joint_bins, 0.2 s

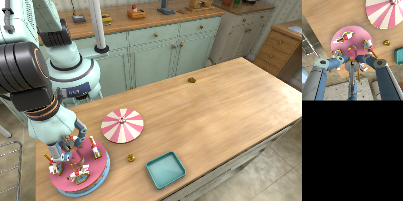R joints 4 28 74 1 68 -45, 559 -33 146, 1 0 -100, 75 66 1, 25, tips 0 -21 146, 17 9 146, -18 11 146. Torso joints 225. Base. Camera 842 59 548, -62 33 -71, 45 89 3

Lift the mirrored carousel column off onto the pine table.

128 126 124 128 135 128 18 128 128 128 128 128 128 128 128 128 128 128 128 128
